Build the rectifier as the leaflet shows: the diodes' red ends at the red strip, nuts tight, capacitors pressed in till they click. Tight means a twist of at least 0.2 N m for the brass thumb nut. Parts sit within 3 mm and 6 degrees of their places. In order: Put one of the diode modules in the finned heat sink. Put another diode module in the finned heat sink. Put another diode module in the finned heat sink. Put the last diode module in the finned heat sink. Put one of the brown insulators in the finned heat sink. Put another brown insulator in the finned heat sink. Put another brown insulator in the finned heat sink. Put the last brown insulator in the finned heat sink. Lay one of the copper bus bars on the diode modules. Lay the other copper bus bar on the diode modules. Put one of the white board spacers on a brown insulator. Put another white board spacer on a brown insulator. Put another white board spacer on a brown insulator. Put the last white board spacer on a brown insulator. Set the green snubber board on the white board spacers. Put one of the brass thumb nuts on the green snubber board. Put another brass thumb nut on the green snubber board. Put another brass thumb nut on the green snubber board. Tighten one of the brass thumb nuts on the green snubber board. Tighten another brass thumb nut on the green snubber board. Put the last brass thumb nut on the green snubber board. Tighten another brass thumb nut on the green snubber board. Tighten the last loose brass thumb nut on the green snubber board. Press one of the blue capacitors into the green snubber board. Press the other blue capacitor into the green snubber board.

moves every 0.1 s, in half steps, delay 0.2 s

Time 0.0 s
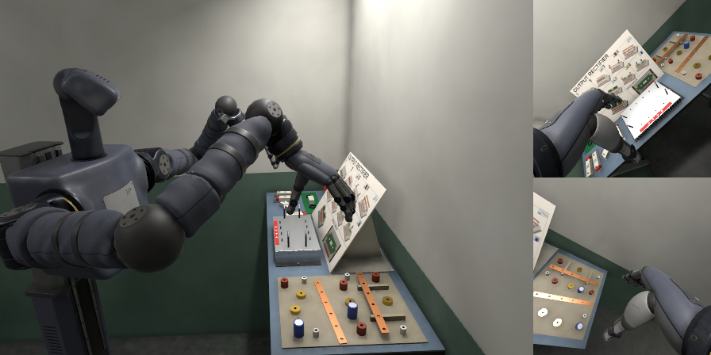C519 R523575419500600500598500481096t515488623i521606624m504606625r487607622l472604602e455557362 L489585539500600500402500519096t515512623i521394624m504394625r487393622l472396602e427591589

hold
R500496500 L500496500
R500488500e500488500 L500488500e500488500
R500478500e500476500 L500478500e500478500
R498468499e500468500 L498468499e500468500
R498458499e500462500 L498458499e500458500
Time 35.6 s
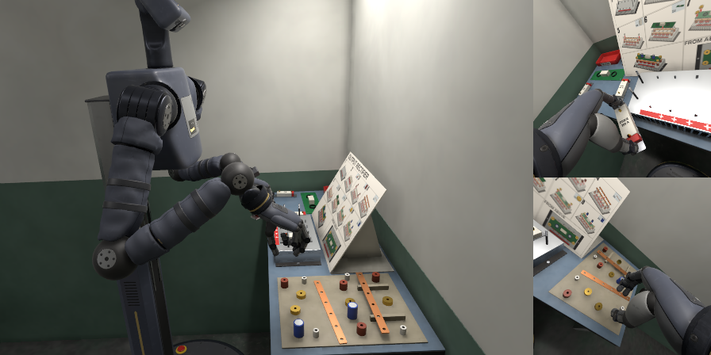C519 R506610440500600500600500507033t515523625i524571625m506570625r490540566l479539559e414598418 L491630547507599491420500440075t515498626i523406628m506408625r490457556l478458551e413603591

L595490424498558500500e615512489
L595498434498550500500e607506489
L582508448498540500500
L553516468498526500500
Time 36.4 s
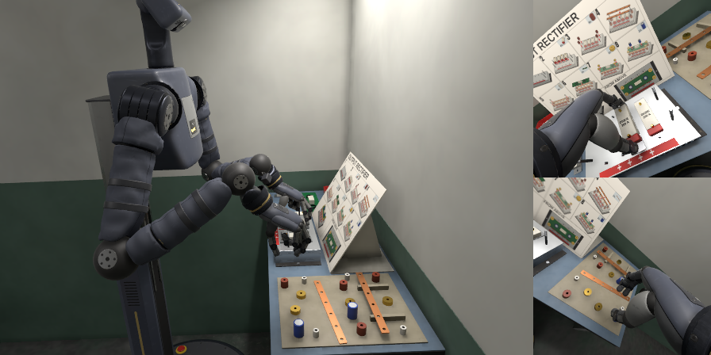C519 R507610440500600500600500507033t515523625i524571625m506570625r490540566l479539559e414598418 L517632524500599489400500499075t515498626i523406628m506408625r490457556l478458551e441605589

hold
hold
hold
L500504502498502498500
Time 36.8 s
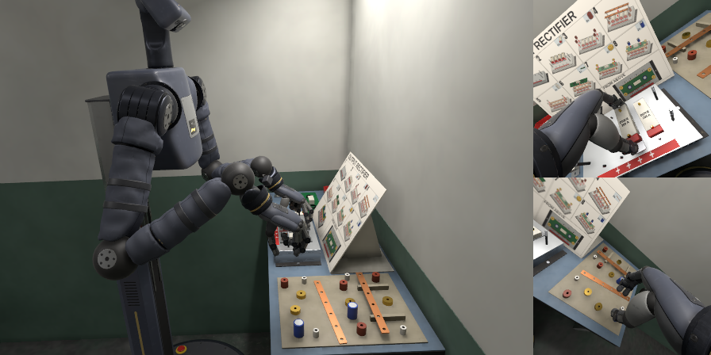C519 R507610440500600500600500507033t515523625i524571625m506570625r490540566l479539559e414598418 L518633523500599488400500500075t515498626i523406628m506408625r490457556l478458551e442605589

L500510504498502496500
L500512504498502498500
L500510500
L500510500
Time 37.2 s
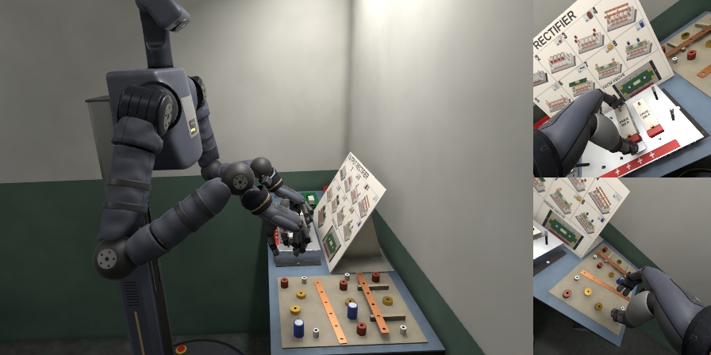C519 R507610440500600500600500507033t515523625i524571625m506570625r490540566l479539559e414598418 L518634524502599487400502501075t515498626i523406628m506408625r490457556l478458551e440605591

L500510500
L500510500
L500508500
hold
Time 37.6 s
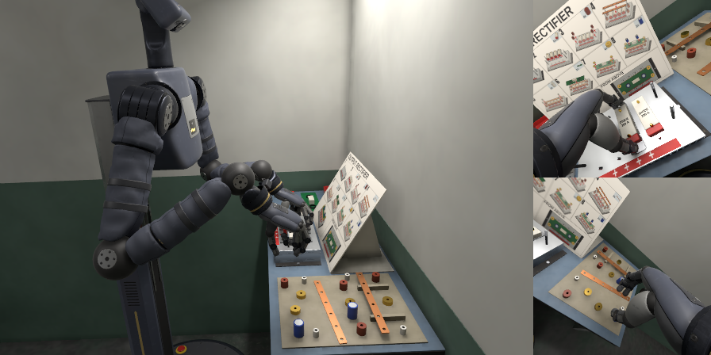C519 R507610440500600500600500507033t515523625i524571625m506570625r490540566l479539559e414598418 L518636524501599487400502501075t515498626i523406628m506408625r490457556l478458551e440605591

hold
Lt500484500i500504500m500512499
Lt500495500i500501500m500504500
Lt500501500i500499500m500499500
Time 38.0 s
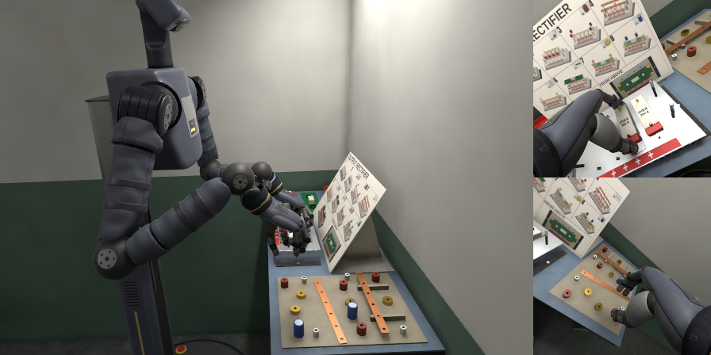C519 R507610440500600500600500507033t515523625i524571625m506570625r490540566l479539559e414598418 L518637524501599487400501501075t515498626i523406628m506408625r490457556l478458551e440605591

Lt500502501i500497500m500498500
Lt500503501m500497500
L498496500t500502500m500497500
L498484500
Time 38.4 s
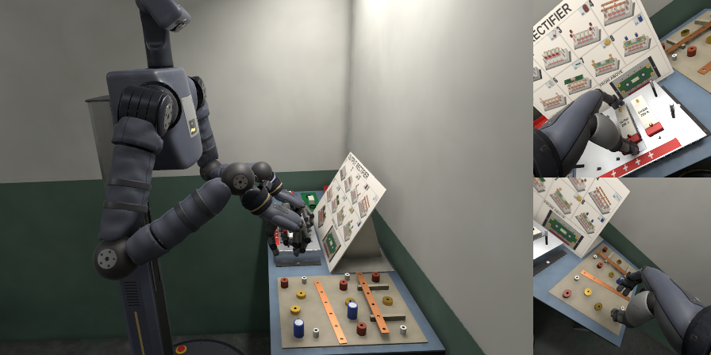C519 R507610440500600500600500507033t515523625i524571625m506570625r490540566l479539559e414598418 L518637524501599487400501501080t515501626i523404627m506406625r490457556l478458551e440605591

L496470504
L477468525502500500500t500501500i500498500m500498500r500501501l500500501
L458476552504500500500t500504499i500495499m500493500r500502504l501502503
L472488585506498500500t500505499m500494500r500501503l501503504e471474575
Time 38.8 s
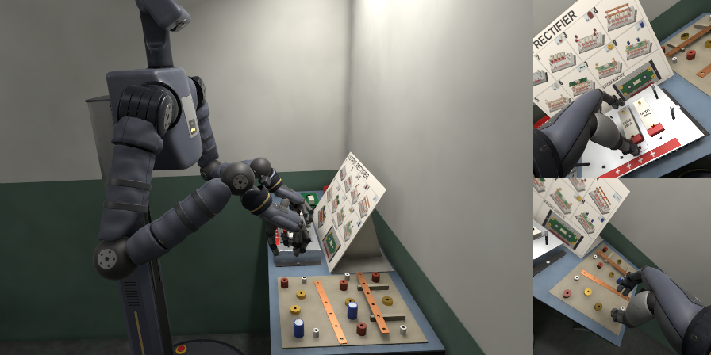C519 R507610440500600500600500507033t515523625i524571625m506570625r490540566l479539559e414598418 L516632526501599488400502501083t515502626i523404627m506403625r490457556l478458551e439604592

L501498612508498500500t500505499i500496499r500502506l500501504e484460591
L523502623508498502500i500497499r500501504l500501502e492452592
L533504622508498502500t500502500r500500504l500500502e496450584
L535508620510498500500i500498499r500500502
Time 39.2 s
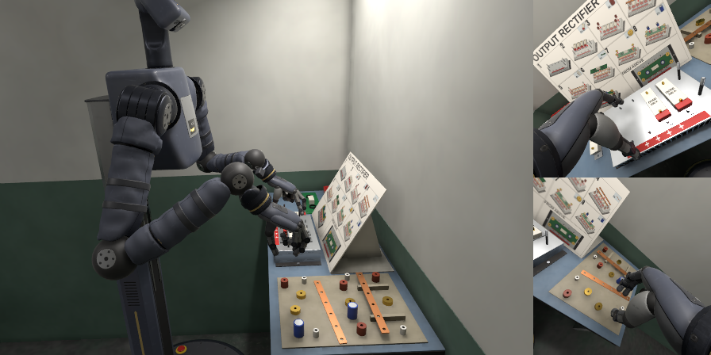C519 R506610440500600500600500507033t515523625i524571625m506570625r490540566l479539559e414598418 L514631549501600493400501500094t515508624i523400626m506397625r490460562l478460556e434596611

L533516614510498500500r500500502l501500502
L528530595r500500502
L521544571504500500500r500500502l500500502
L512542541504500500500l500500502
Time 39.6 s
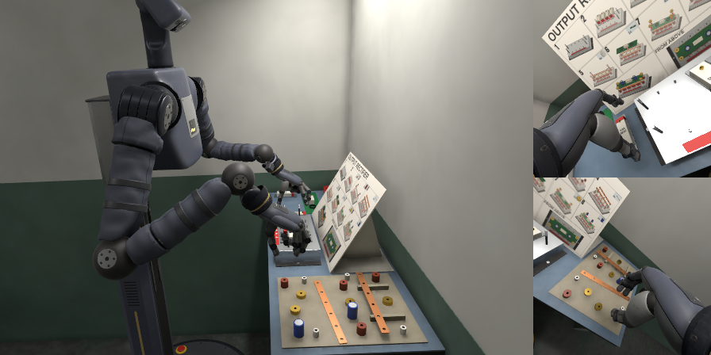C519 R506610440500600500600500507033t515523625i524571625m506570625r490540566l479539559e414598418 L521635573500600498400500499094t515509624i523402627m506397625r490459565l479461558e433586624

L505530514
L500518502
L498510500
hold
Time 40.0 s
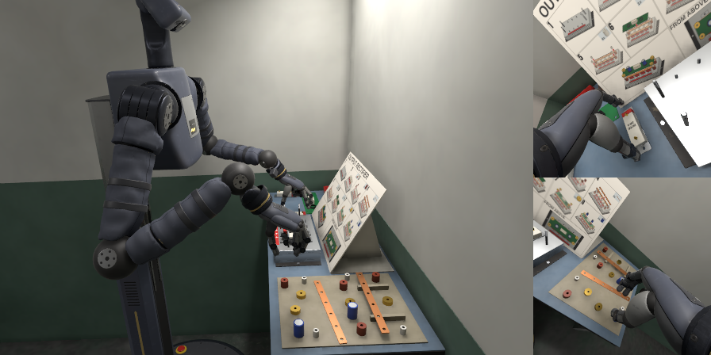C519 R507610440500600500600500507033t515523625i524571625m506570625r490540566l479539559e414598418 L523642579500600500400500499094t515509624i523402627m506397625r490459566l478461560e432586625

hold
hold
hold
L502512498t500495500i501498499m500504500
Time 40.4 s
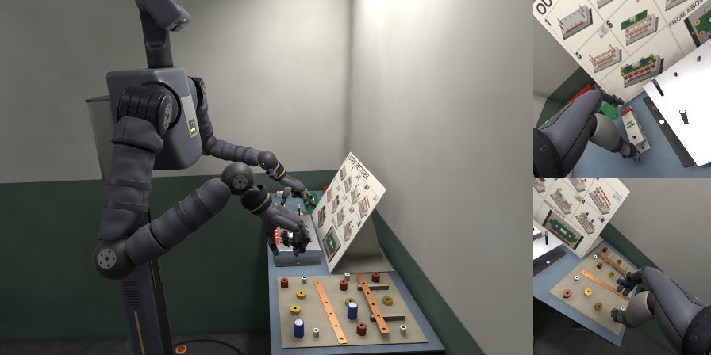C519 R507610440500600500600500507033t515523625i524571625m506570625r490540566l479539559e414598418 L523643579500600500400500499094t515509624i523402627m506397625r490459566l478461560e432586625

L502526498500498500500t500494500i501499499m500505500
L500530500t500495500i500498499m500505500
L500526500t500495500i500497498m500505500
L500514500t500494500i500496498m500505500
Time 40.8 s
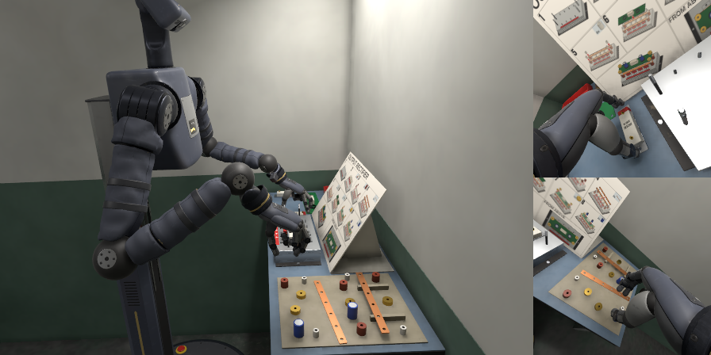C519 R507610440500600500600500507033t515523625i524571625m506570625r490540566l479539559e414598418 L523647579500600500400500498085t515503624i523405627m506402625r490459566l478461560e432587623

Li501494498m500505500
Lt500499500i501491498m500505500
L500500502t500498500i500492498m501500500
Lt500488501i500499500m500505500r500500499l501500499
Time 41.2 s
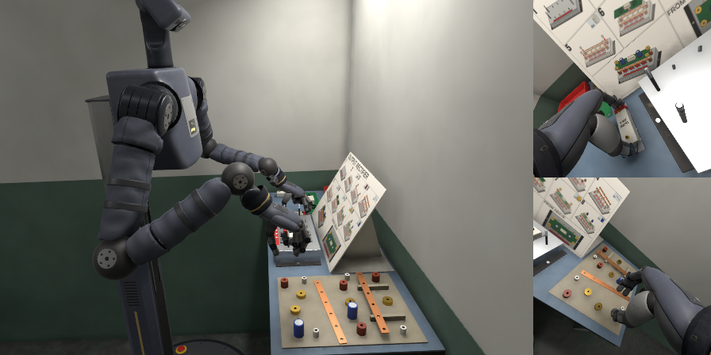C519 R507610440500600500600500507033t515523625i524571625m506570625r490540566l479539559e414598418 L523649579500600500400500498080t515499624i524402627m506407625r490459566l478461560e431588622

Lt501477500i499507502m500509499r500500497l501500497
L500498500t501471499i499512503m500514499
L500492500t500475498m500516499r500500497l501500497
L500480500t500476498m500518499r500500497l500500498
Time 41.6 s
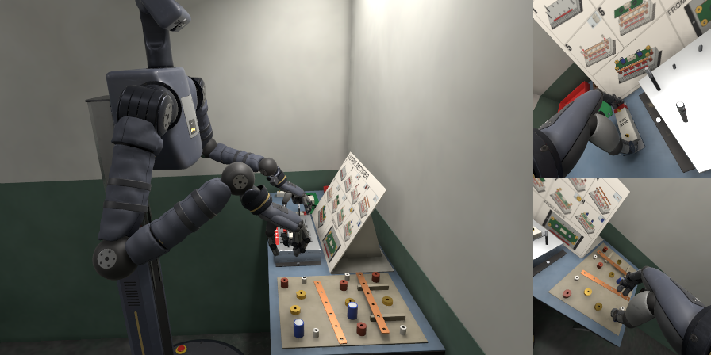C519 R507610440500600500600500507033t515523625i524571625m506570625r490540566l479539559e414598418 L523649579500600500400500498076t516495625i523403627m506405625r490459564l479461557e431588622

L500464500l500500498
L500438496500502500500r500500497l500500498
L496410492500504500500t500475498i500507501m500517498l500499498e517470529
L487394477500510500500r500499497l500499498e521466531
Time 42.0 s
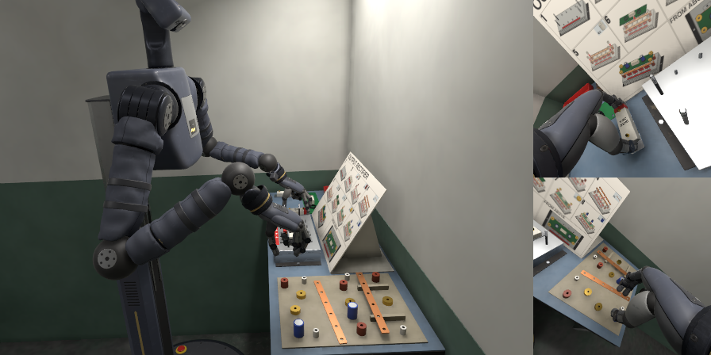C519 R507610440500600500600500507033t515523625i524571625m506570625r490540566l479539559e414598418 L523643579500600500400500498075t516495625i523404627m506406625r490460561l479460555e432587624

L474396457500518500500e523474523
L457432428500532500500r500499498l500499498e520488511
L448472408500546502500e516500499
L458494418500556502500
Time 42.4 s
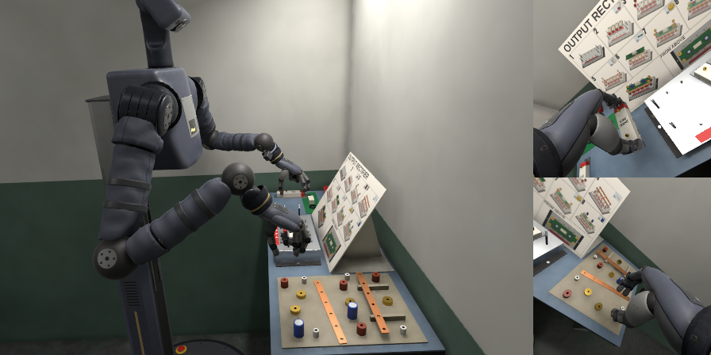C519 R507610440500600500600500507033t515523625i524571625m506570625r490540566l479539559e414598418 L517621569501600500401501513075t516495625i523404627m506406625r490459558l478459552e436580630

L473500441500562500500r499499499l500499499
L488502463498564500500
L497502478498566502500
L505502486498564500500
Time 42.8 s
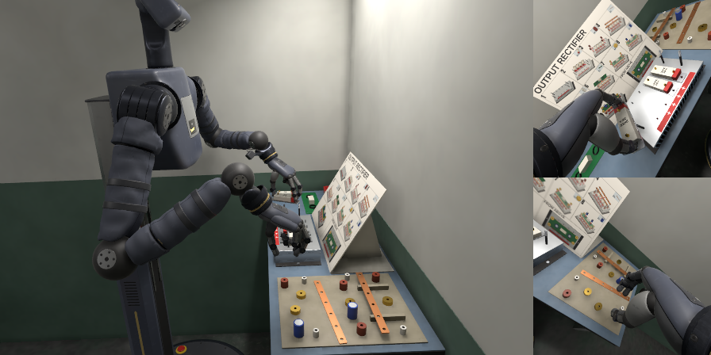C519 R507610440500600500600500507033t515523625i524571625m506570625r490540566l479539559e414598418 L511620556501600501414500550075t516495625i523404627m506406625r490458557l478458551e439579631

L507500488498564500500
L508500490498564500500
L508500492498564500500
L508500494500564500500
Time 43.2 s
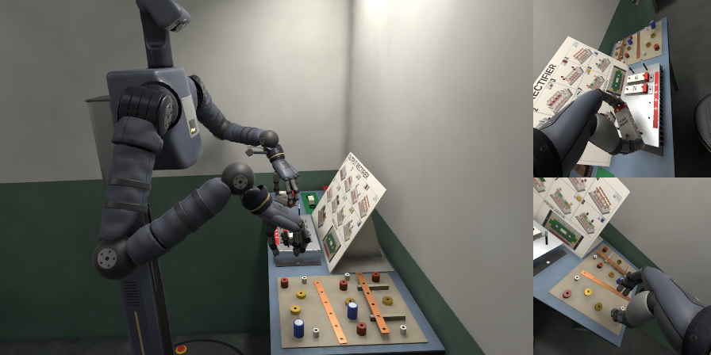C519 R507610440500600500600500507033t515523625i524571625m506570625r490540566l479539559e414598418 L511621553500600501448500585075t516495625i523404627m506406625r490458556l478458551e448571635

L508498492500564500500
L508498490498564502500
L506500492500562502500
L506500492500562500500
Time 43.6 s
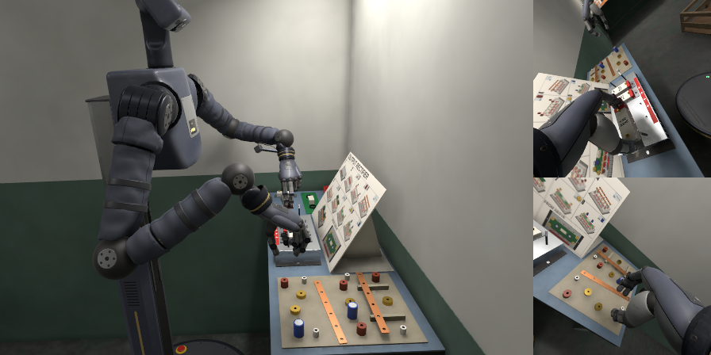C519 R507610440500600500600500507033t515523625i524571625m506570625r490540566l479539559e414598418 L513621551500600500501500600075t516495625i523404627m506406625r490458556l478458551e461571631

L506500492500564500500
L508500492500564500500
L508500490500564500500
L506500490500564500500
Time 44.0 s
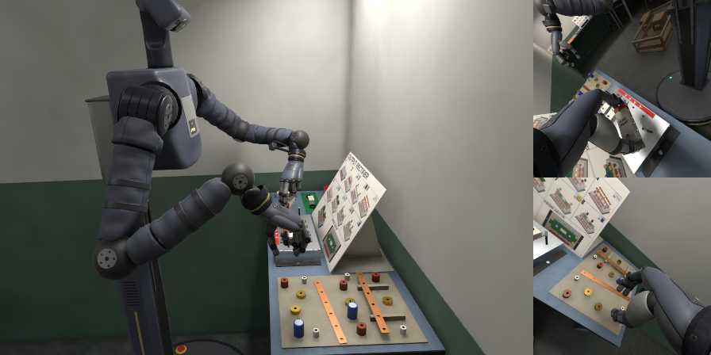C519 R507610440500600500600500507033t515523625i524571625m506570625r490540566l479539559e414598418 L514621549500600500548500588075t516495625i523404627m506406625r490458556l478458551e472572622

L506498492500562500500t499475497i500506501r500499499
L506498492500562500500
L506500492502564500500
L506502490502564500500e552474458
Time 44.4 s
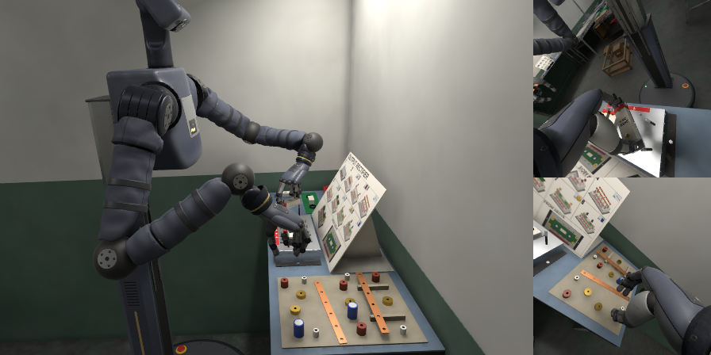C519 R507610440500600500600500507033t515523625i524571625m506570625r490540566l479539559e414598418 L516621547500600499584501555075t515495625i523404627m506406625r490457556l478458551e483572612

L506508490500562500500e554458466
L506528494500552500500e539470468
L504548496500540500500e527484467
L500544498500524500500e515496477
